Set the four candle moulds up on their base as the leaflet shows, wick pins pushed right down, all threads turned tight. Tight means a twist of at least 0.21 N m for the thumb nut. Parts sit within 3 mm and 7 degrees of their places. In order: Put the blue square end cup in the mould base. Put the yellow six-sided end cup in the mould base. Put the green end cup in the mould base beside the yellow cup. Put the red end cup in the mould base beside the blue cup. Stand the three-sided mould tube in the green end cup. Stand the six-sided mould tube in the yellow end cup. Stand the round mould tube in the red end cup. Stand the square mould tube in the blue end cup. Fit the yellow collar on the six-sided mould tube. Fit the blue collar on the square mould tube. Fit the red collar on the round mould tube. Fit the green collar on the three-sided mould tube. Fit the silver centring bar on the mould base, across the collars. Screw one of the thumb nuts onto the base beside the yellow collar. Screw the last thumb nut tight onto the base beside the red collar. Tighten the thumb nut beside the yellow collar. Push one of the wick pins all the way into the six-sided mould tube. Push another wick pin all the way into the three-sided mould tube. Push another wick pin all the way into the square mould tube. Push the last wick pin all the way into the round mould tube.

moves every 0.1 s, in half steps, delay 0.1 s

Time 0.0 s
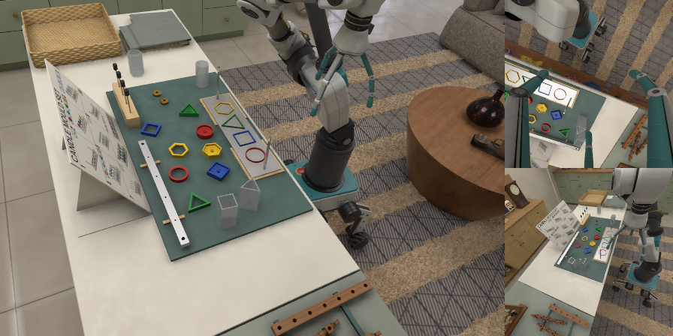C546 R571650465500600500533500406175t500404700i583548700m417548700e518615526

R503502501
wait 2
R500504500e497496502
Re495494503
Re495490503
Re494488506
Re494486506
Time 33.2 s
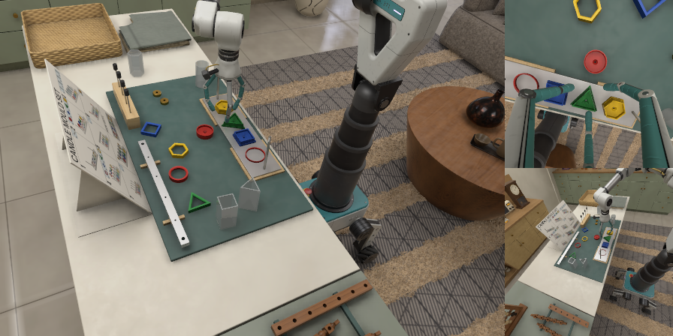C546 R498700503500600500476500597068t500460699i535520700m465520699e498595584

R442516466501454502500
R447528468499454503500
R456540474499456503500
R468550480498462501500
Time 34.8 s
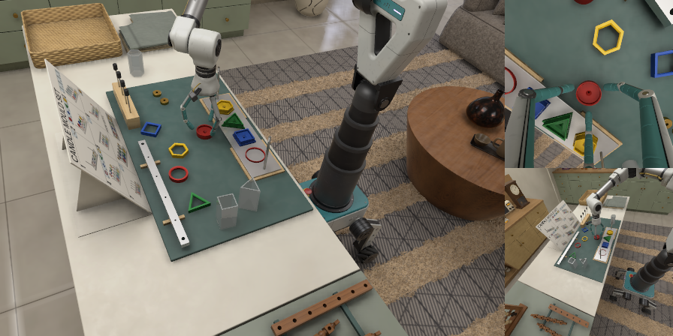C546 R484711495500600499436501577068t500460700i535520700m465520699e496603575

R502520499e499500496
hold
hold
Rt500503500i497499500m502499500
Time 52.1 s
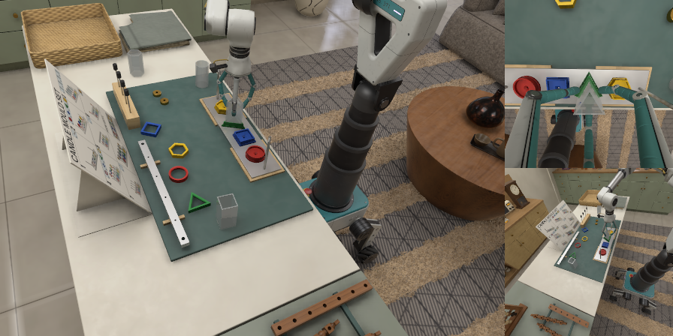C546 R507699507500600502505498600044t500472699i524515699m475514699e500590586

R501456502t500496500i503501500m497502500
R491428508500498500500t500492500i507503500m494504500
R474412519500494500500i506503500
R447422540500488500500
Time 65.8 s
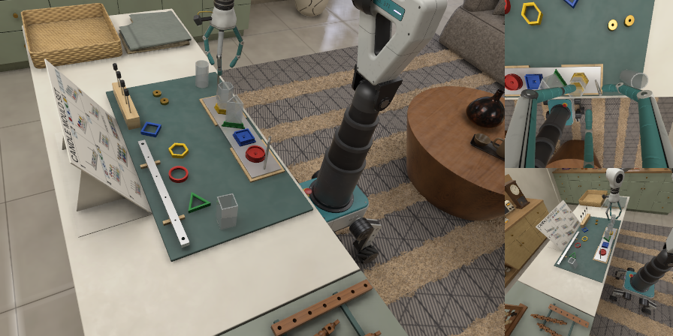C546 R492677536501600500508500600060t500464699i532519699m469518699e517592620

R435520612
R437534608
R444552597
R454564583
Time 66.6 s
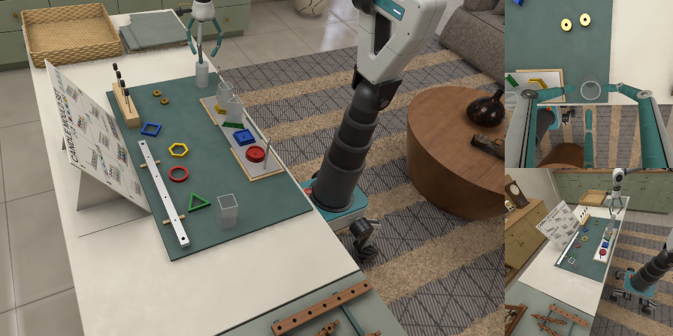C546 R475689565501600500508500600060t500464699i532519699m469518699e530602633

hold
hold
hold
hold
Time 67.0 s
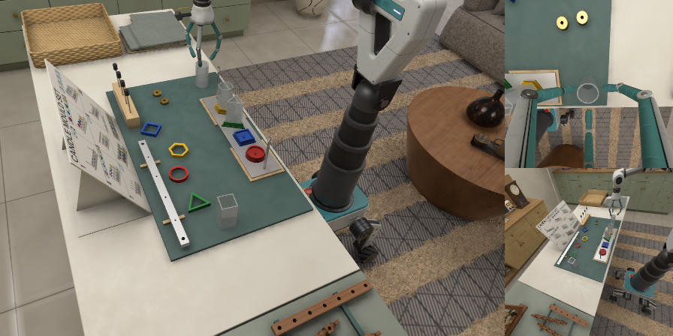C546 R475692566501600500508500600060t500464699i532519699m469518699e530603633

hold
hold
R501502497e501494502
Re500494500
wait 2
R502500499
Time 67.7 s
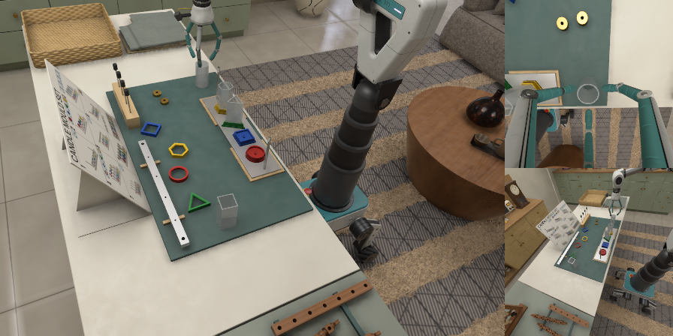C546 R475692565501600500508500600060t500464699i532519699m469518699e529602633

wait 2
R503516498
R506534498499500503500
R506552498
R504560499
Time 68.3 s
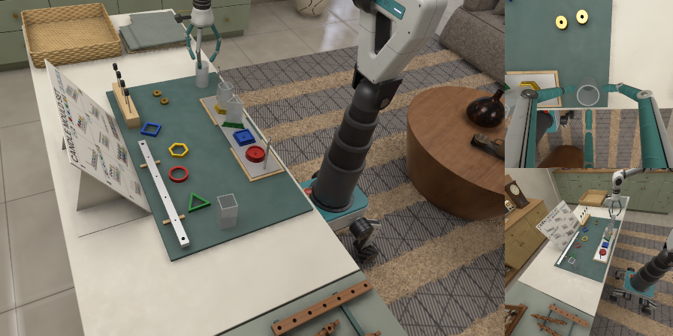C546 R475695565500600500508500600060t500464699i532519699m469518699e529602633

R503556498
R502548499
hold
R503516498
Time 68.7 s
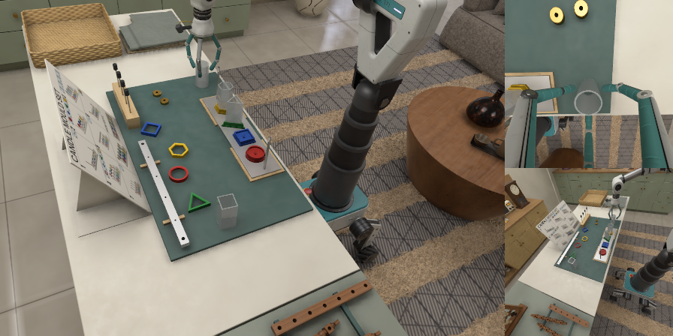C546 R475703565500600500508500600060t500464699i532519699m469518699e528604632

hold
Rt500503500i498499500m502499500
Rt500505500i496497500m504498500
R503500501t500505500m504498500
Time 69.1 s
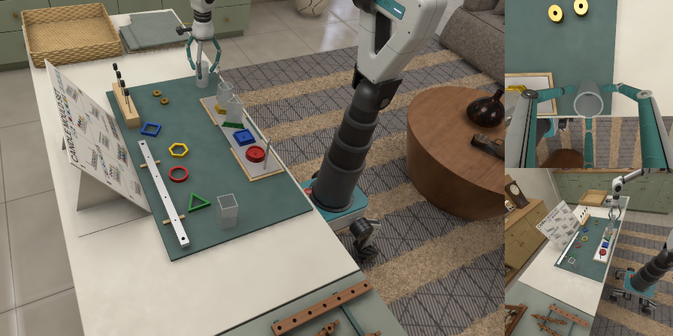C546 R475705565500600500508500600058t500465700i531518699m469517699e527604631

Rt500505500i496497500m504498500
Rt500505500i496498500m504498500
R502500499t500505500i496498500m504498500
Rt500501500i496498500m500499500
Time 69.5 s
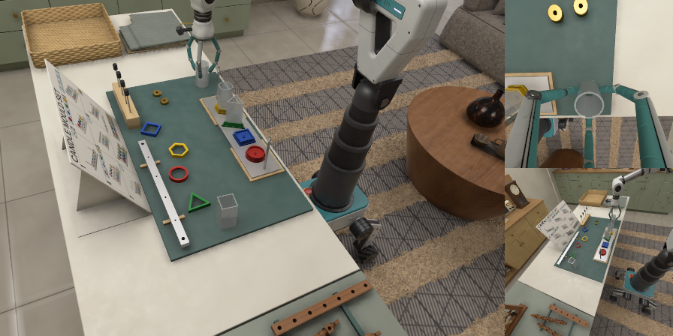C546 R475705565500600500508500600048t500471700i527515699m473516700e528604632

Rt500506498i493496498m507495498
Rt500512496i485491495m516491495
Rt500518495i479487493m523487493
hold
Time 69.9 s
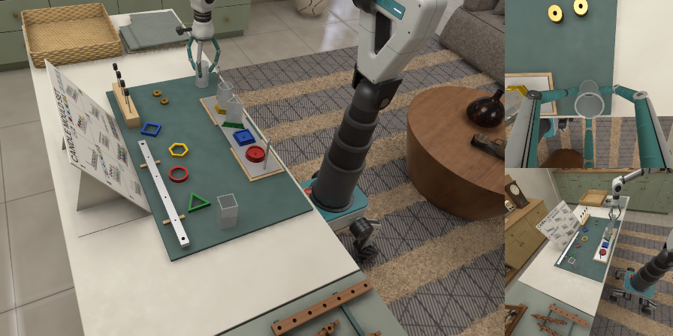C546 R475705565500600500508500600045t500473699i525515699m474515699e527604632

Rt500516496
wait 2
R503476498
R502448499
R502414499
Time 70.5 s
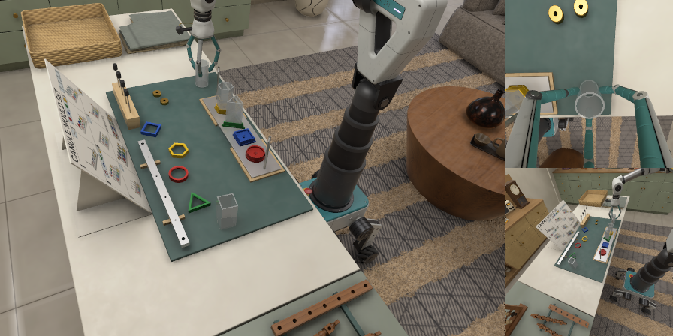C546 R475703565499600500508500600044t500473699i525515699m475515699e528604632

R504390499
R504372499
R506364498
R508364490
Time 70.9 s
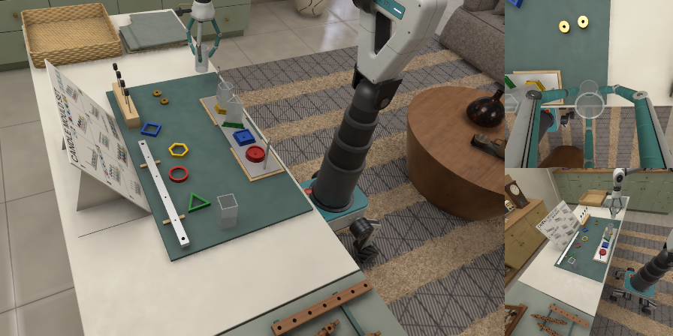C546 R475686565499600499508501600044t500473699i525515699m475515699e530602634

R516372477
R531402446
R549434415
R563464389e456462455
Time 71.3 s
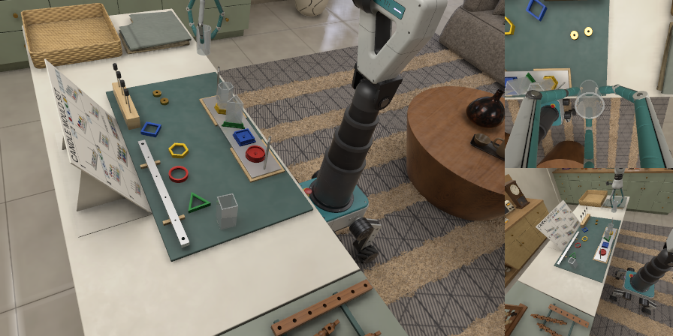C546 R477667561499600499508501600044t500473699i525515699m475515699e530599634

R568484378e449460445
R572496373e446456437
R573502375
R573506375
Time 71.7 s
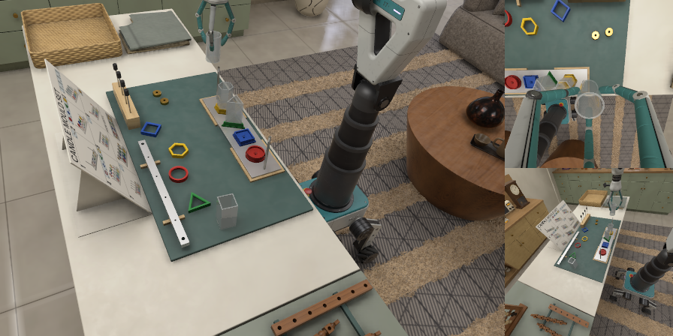C546 R487664541499600500508500600044t500473699i525515699m475515699e522593625

R573510375
R572514373e443464403
R572518373
R573522375
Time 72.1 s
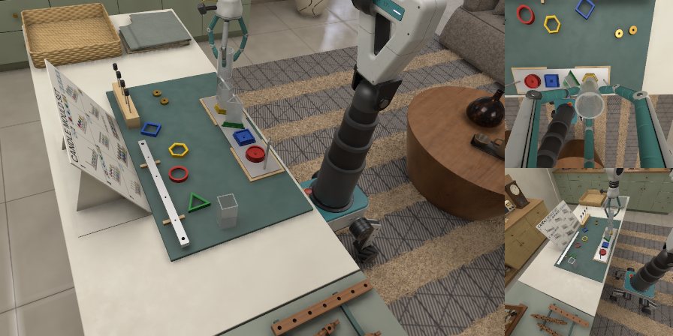C546 R498665521499600500508500600044t500473699i525515699m475515699e512587611

R572524376
R572528376
R572532376e463486371
R570538377e469490367
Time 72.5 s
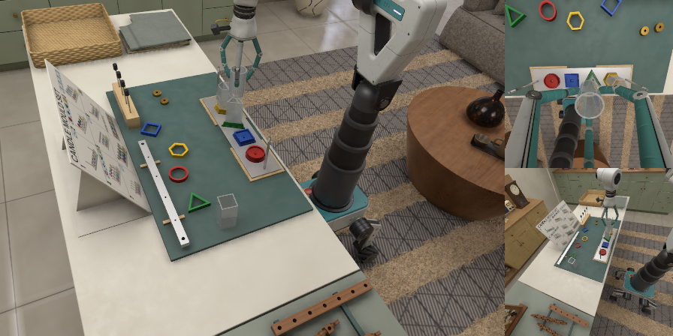C546 R509669502499600500508500600044t500473699i525515699m475515699e503583591

R569544380e477494364
R567552384500500500500
R564562390
R557578405
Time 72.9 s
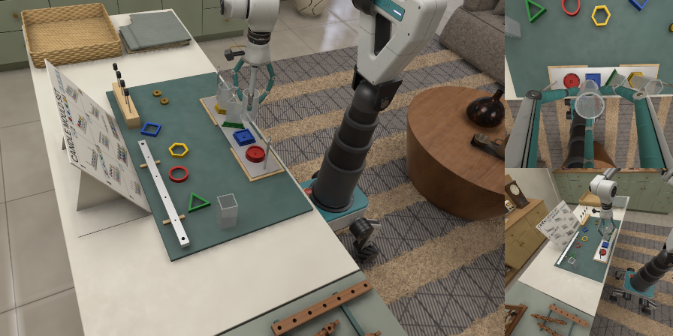C546 R519676483499600501508499600044t500473699i525515699m475515699e498582567

R546592424
R530592451t500515496i480486493m521488493
R518582476
R507556493
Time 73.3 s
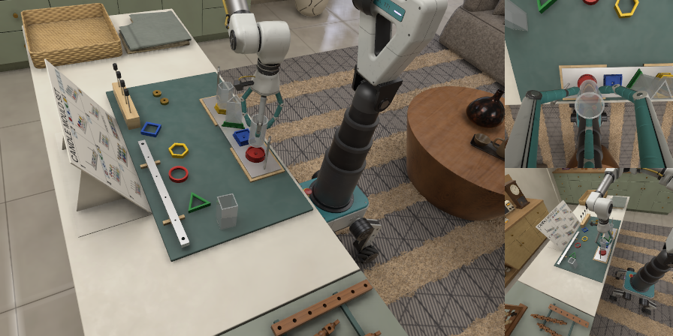C546 R525690471499600501508499600044t500473699i525514699m475515699e496589550

R504532499
hold
hold
hold
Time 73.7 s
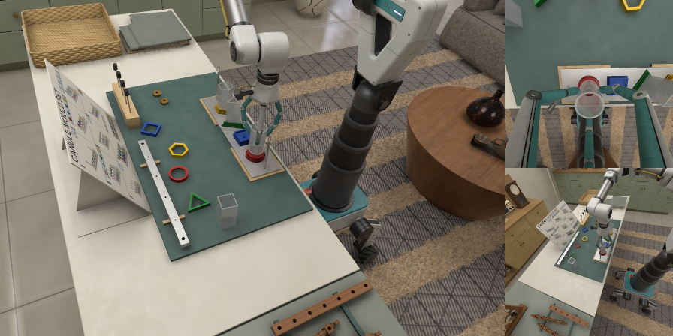C546 R525695470499600500508500600044t500473699i525514699m476515699e496593548

hold
R502504499
R503508498
R503512498i479488493
R504514499
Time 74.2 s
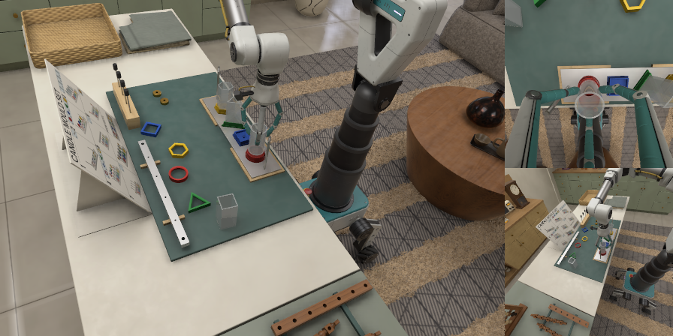C546 R525696470499600500508500600044t500473699i525514699m476515699e496593547

R504514499
R502514499
R502514499
R502516499
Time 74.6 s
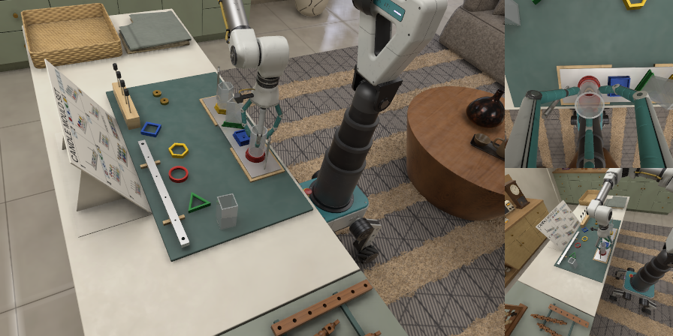C546 R526698470499600500508500600044t500473699i525514699m475515699e496594547

R502514499
hold
hold
hold
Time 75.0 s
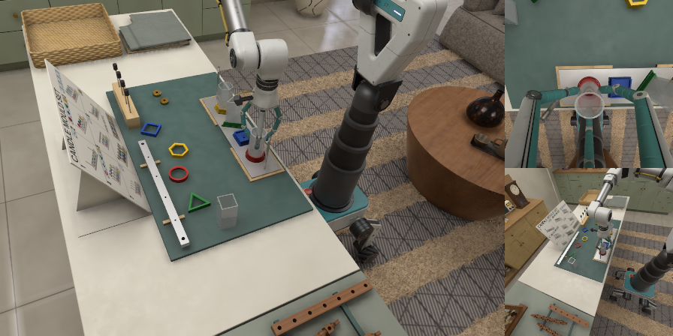C546 R525699470499600500508500600044t500473699i525514699m475515699e496595547

hold
Ri479488493m520487494
R503504501
R503506501
hold
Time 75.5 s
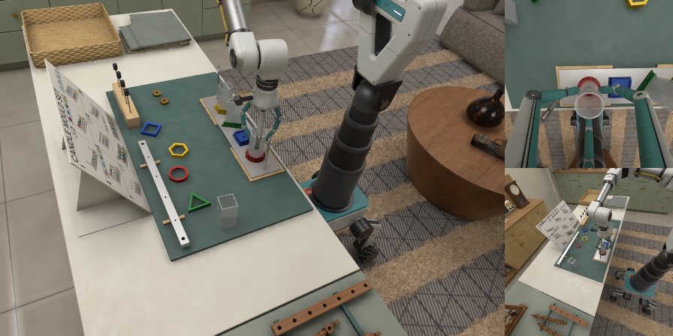C546 R525699470499600500508500600044t500473699i525514699m475514699e496595546

hold
R502502499
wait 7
Rt500513497i482489494m518489494
Rt500505499i493495498m507496498
Rt500499500i501500500m499500500
Rt500499500i501501500m499501500
Rt500498500i501501500m499501500
Rt500498500i502501500m499501500
Rt500496500i504502500m496502500
Rt500494500i505502500m495502500
Rm496502500
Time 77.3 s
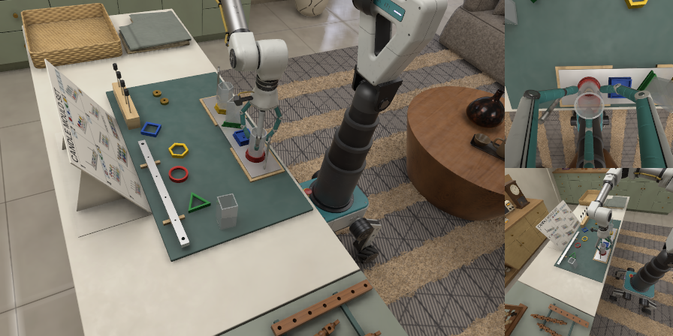C546 R525700470499600500508500600052t500468699i528516699m472516699e496595547

Ri502501500
R502498499
R504482499t500499501
R504458499t500498501i502501501m498501501
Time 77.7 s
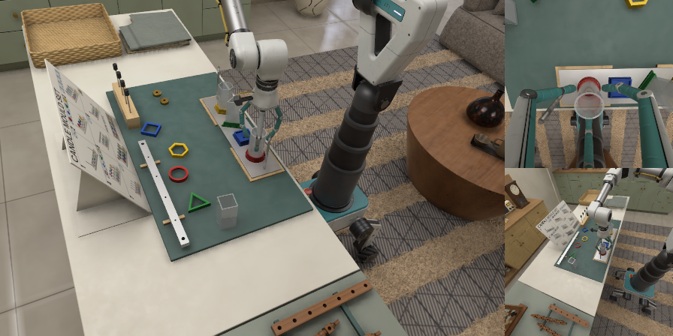C546 R525699470499600500508500600060t500464699i532518699m468518699e496595547

R502426496500498500500
R498398487500494500500t500499500m499501500
R490392459500488500500
R480402427502482499500
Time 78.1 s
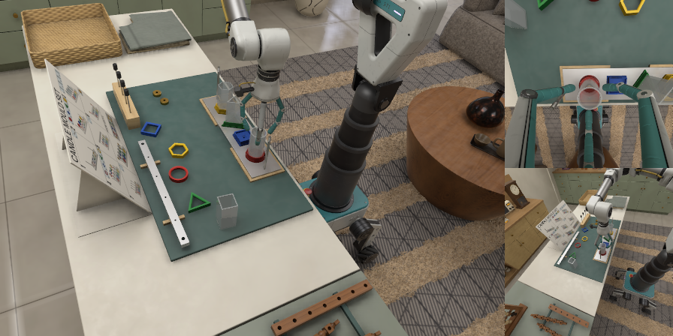C546 R525690470499600500507500600064t500462700i533519700m467519700e496591548

R472426396502480499500
R466448376500478500500
R462468367500478500500e524500402
R460484363498476501500e530508394
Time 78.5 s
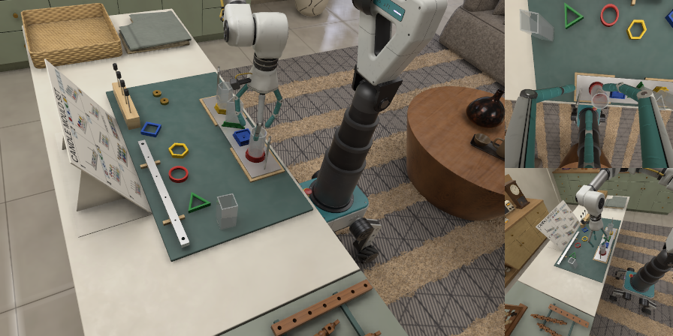C546 R521676456500600501497499600064t500462700i533519700m467519699e498586539

R459496362498478501500e535516390
R459508362498478501500
R460522363498478501500
R462536367498478501500
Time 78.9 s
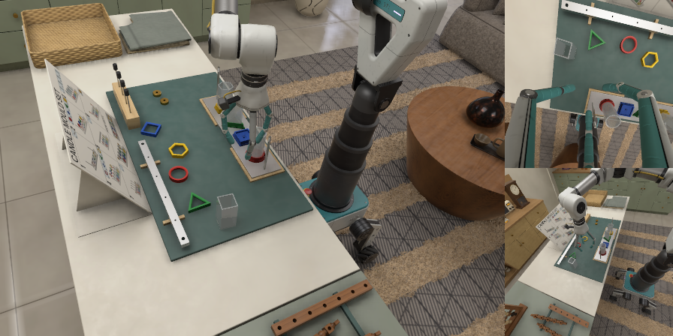C546 R514674434500600501485499599064t500462700i534519700m467519699e504589521

R464556377497478502500
R468572389497478502500
R475580418497482502500
R485578448497486502500
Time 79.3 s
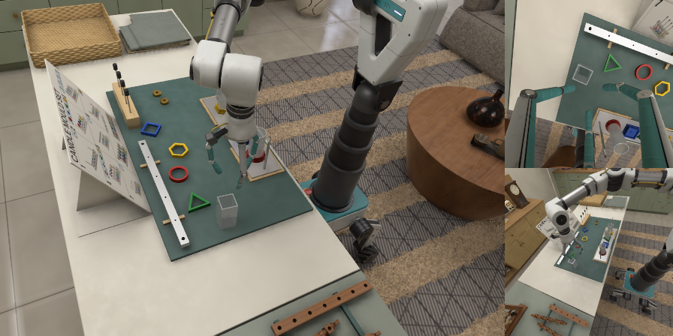C546 R507681414501600501473500596064t500462700i534519700m467519699e513598502

R492558474
R499536491
hold
hold
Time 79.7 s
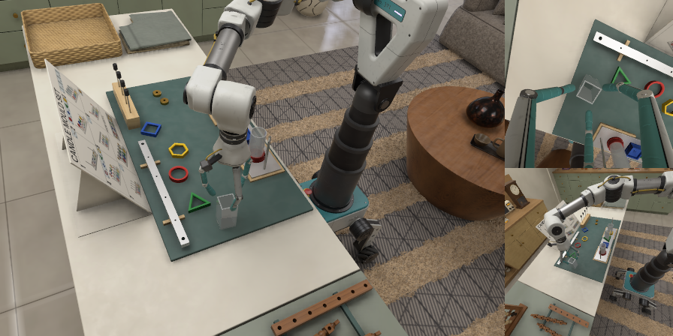C546 R505691408500600500467500594064t500462700i534519700m467519699e518606495

hold
hold
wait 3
R501498502
hold
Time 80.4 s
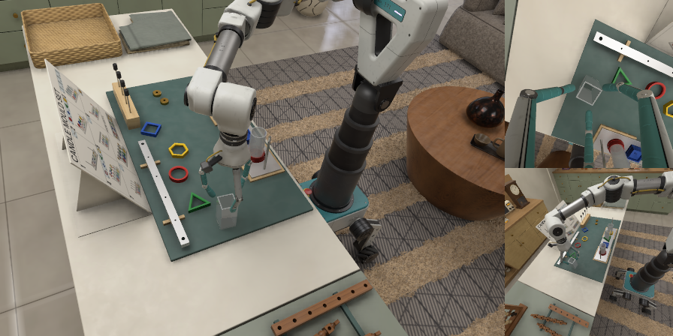C546 R505692408500600499467501594064t500462700i534519700m467519699e518606496

hold
hold
R503518498
R502536496503498501500
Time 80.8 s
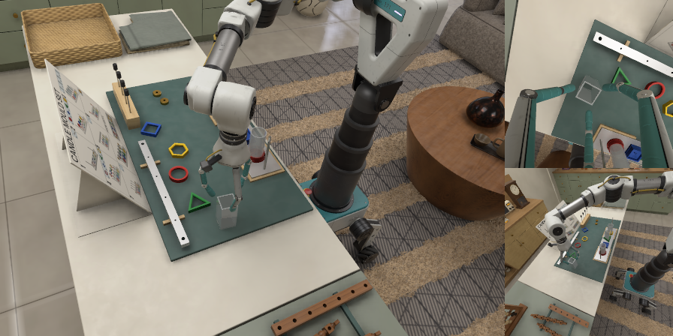C546 R505692408500600499467501594064t500462700i534519700m467519699e518606496

R503554498
R502560499
R504558499500498500500
R502548499
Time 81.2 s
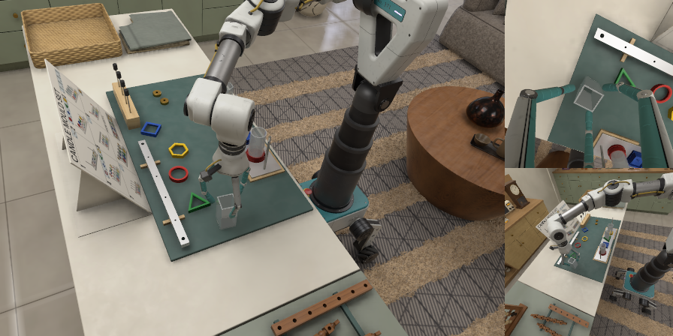C546 R505700408500600501466499594064t500462700i534519700m467519699e519610494

R502532499
hold
hold
Rt500503500i497499500m502499500
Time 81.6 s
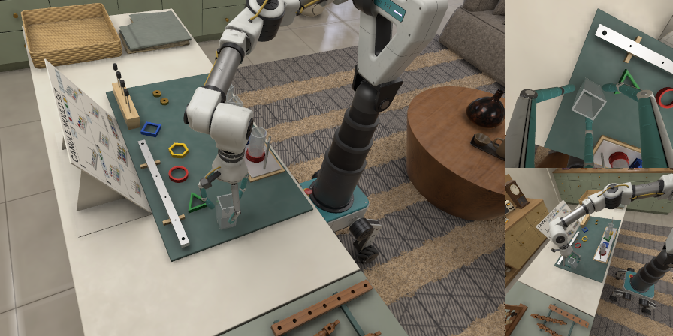C546 R505704407500600500466500594064t500462700i534519700m467519699e520614493

R503502501t500505500i495497500m504498500
Rt500505500
Rt500505500i495497500m504498500
Rt500505500i495497500m504497500
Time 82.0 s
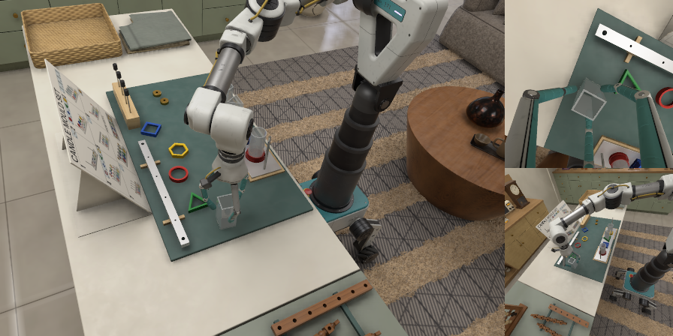C546 R505705407500600500466500594055t500467700i529516700m470517699e520614493

Rt500506500i495497500m504497500
Rt500506500i499500499m500499500
Rt500506500m500501500
Rt500505498i490495497m509496498
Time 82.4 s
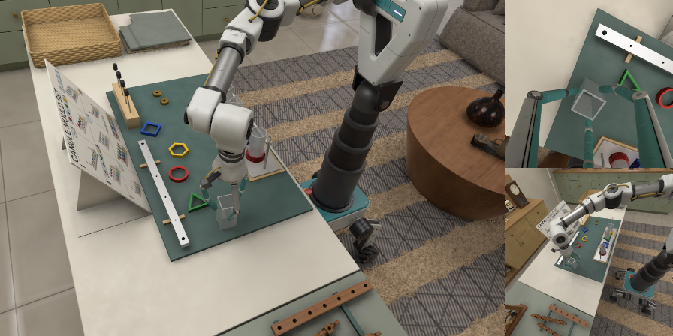C546 R505705407500600500466500594047t500473700i527515700m471516700e520614493

Rt500509497i481489495m518490495
Rt500513495i475486492m525486492
Rt500514496i476488493m524488493
Ri477490493m524490493
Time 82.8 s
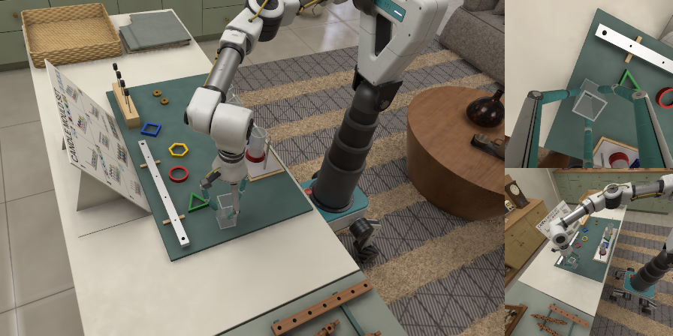C546 R505705407500600500466500594042t500476698i524513699m473514699e520614494

hold
hold
R503476505500494500500i476490493
R503450512500484500500
R506420534498468501500
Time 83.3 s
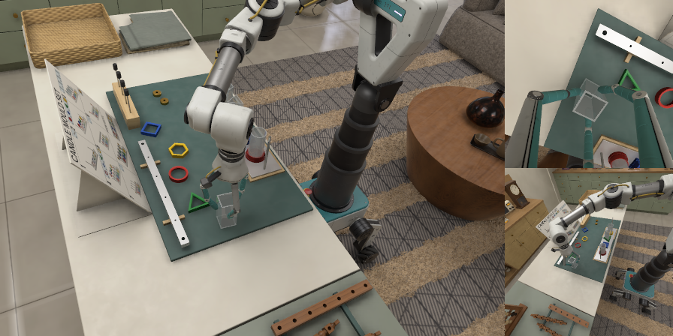C546 R505703408500600500464500593042t500476698i524513699m473514699e520614494

R511406560498452501500
R514404587500440500500
R518410608501434502500t500512497i476490493m525491493
R520422621503432501500
